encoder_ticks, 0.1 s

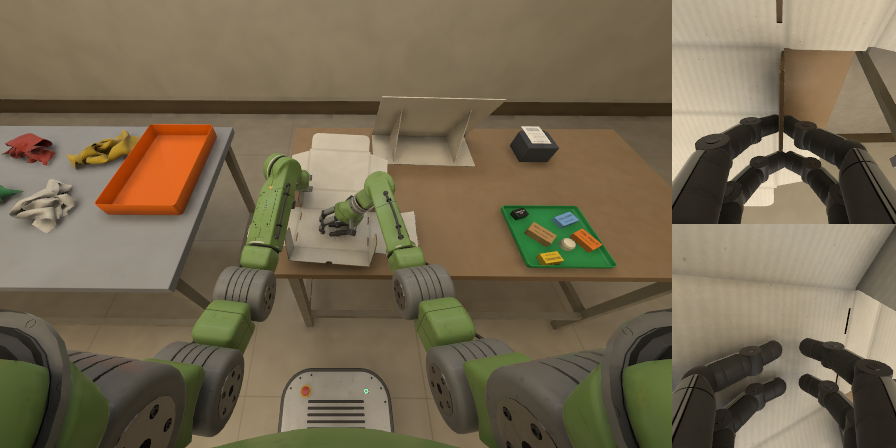R joints -9 16 37 38 66 -102 -51, 586 22 16, 2 57 -82, -1 82 57, 14, tips 19 -9 141, 18 21 146, -18 21 147, -18 -6 142. L joints -7 15 38 49 20 -78 -66, 730 123 82, 60 -4 -80, 8 100 1, 0, tips 18 3 146, 18 -9 146, -18 -3 146, -18 6 145. Torso joints 701. Base. Head 0 55. Camera 101 0 737, 57 0 -82, 0 -100 0
1948,2231,2471,2476,2799,883,1469,14,19,-9,141,18,21,146,-18,21,147,-18,-6,142,1966,2215,2485,2610,2276,1164,1302,0,18,3,146,18,-9,146,-18,-3,146,-18,6,145,701,0,0,2048,2048,2675

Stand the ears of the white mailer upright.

1949,2246,2441,2460,2798,905,1444,28,19,-22,147,18,22,146,-18,21,147,-18,-22,147,1966,2161,2547,2640,2321,1058,1340,0,18,-26,124,18,34,113,-18,37,112,-18,-34,114,700,0,0,2048,2049,2675
